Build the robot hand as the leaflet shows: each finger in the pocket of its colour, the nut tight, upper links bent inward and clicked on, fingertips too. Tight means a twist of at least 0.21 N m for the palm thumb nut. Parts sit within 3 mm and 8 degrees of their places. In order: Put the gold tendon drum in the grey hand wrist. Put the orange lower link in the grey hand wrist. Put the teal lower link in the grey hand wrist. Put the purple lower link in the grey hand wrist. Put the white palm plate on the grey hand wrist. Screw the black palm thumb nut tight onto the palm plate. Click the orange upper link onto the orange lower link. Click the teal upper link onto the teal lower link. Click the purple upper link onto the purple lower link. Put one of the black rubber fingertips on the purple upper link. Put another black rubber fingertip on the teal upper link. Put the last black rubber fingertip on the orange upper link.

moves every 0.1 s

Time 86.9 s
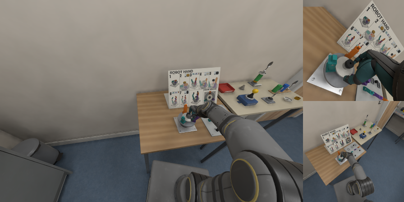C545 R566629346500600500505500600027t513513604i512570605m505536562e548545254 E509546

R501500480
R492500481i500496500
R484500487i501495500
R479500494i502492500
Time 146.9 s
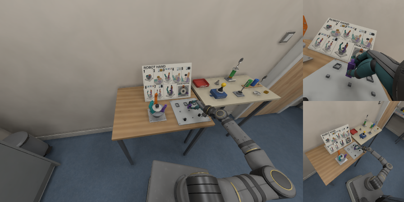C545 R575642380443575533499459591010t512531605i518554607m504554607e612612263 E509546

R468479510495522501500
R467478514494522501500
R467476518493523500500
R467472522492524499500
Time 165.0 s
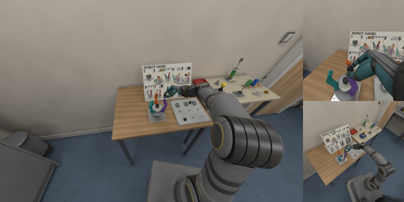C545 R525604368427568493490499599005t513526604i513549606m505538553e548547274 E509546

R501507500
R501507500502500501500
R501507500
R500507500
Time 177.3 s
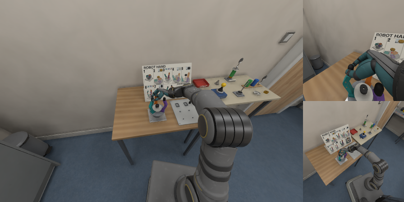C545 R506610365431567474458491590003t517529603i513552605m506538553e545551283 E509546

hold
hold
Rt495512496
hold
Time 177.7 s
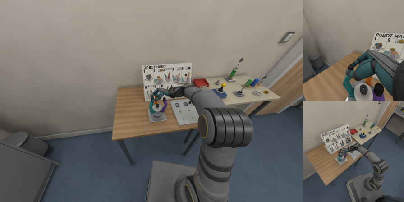C545 R506609365431567474458491590004t516528604i513552605m506538553e545551283 E509546

hold
R500495500
R500490500t495512496i503485495
R500486501
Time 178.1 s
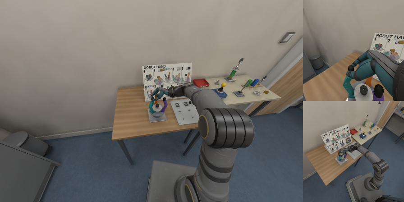C545 R505608365431567474458491590004t512528604i513551605m506538553e545551282 E509546

R501485500
R501489500t502513496
hold
hold
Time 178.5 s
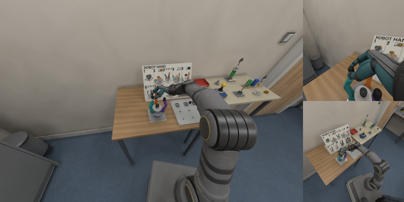C545 R506604365431567474458491590004t509527604i515550605m506538553e545550281 E509546

Rt505514496
hold
hold
R500499500498501499500
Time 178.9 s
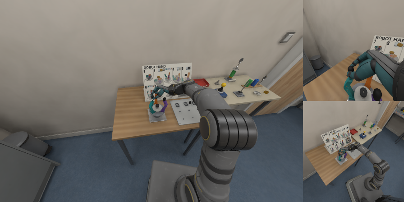C545 R506604365431567474458491590005t511527604i515550605m506538553e545550281 E509546

R500499500495502498500
R499499500491502496500
R499499500489503496500t504514495
R499500500489503496500
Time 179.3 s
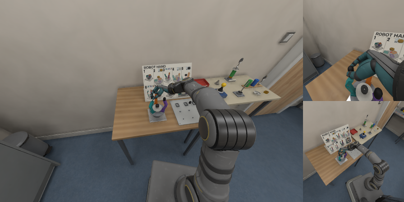C545 R505604364433567469460502592005t512527604i515550605m506538553e545550281 E509546

R499500500491503497500
hold
hold
hold
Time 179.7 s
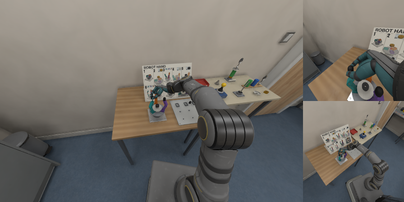C545 R505604364434567467462508592005t513527604i515551605m506538553e544550282 E509546

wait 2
R501501500501500500500
R501503500503499500500
R502505500504499501500
R502506500504500501500t504514495i501487495
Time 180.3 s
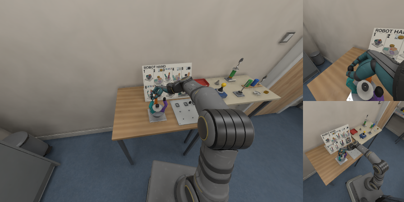C545 R505605364434568468461506592005t513527604i515551605m506538553e544550282 E509546

R502506500504500501500
R501505500504500501500
R501505500504500501500
R501506500504500501500
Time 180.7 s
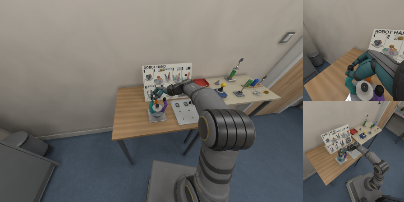C545 R505607364433568471461501592004t516527604i514551605m506538553e545550281 E509546

R501506500t500514495
R501506500
R501505500501499501500
R501505500502498501500
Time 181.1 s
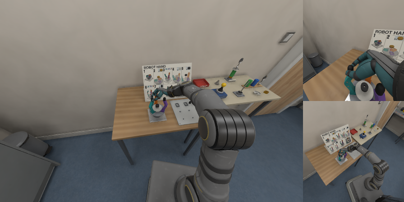C545 R505609364432568472461499592004t516527604i514551605m506538553e545550282 E509546

R501506500503497501500
R501507500503496501500
R500505500503497501500t499514495
hold
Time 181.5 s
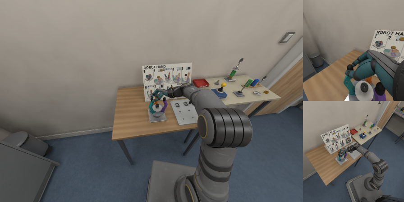C545 R505610365432568472458495591004t517528604i514551605m506538553e545551283 E509546

hold
Rt497513496
hold
hold
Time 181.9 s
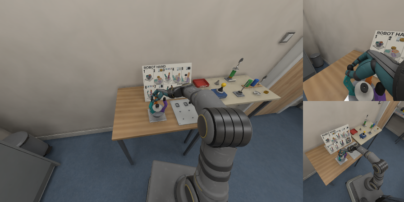C545 R505611365432568473457494590004t516527604i514551605m506538553e545551283 E509546

R500502500t498522491i503479491
R501502500500499500500t500529486i505472485
R501502500501498500500
Rt501529486i505471485
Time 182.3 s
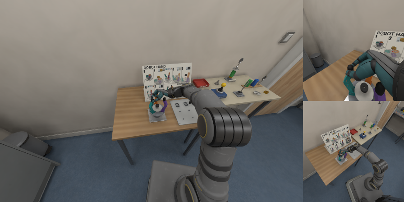C545 R505611364433568472457494590003t515528604i514550605m506537553e545551284 E509546

R500504500502498501500
R500505500502498501500t500528486
R501507500502498501500
R501508500501498501500
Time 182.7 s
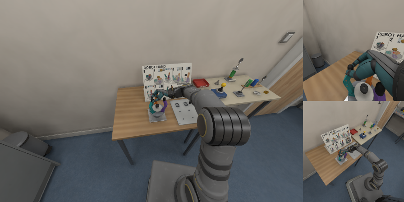C545 R505611365432568473455491589003t516529604i513551605m506537553e545552284 E509546

R501509500
R501510500500499500500
Rt498527487i506470484
hold
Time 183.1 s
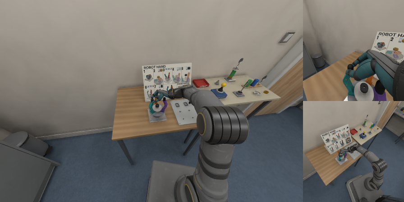C545 R506612365432568472454489588003t516529603i513551605m506537553e545552285 E509546

hold
R500502501t498521491i504477489
R500499501t499507498i501492498
Rt500499500i500501500
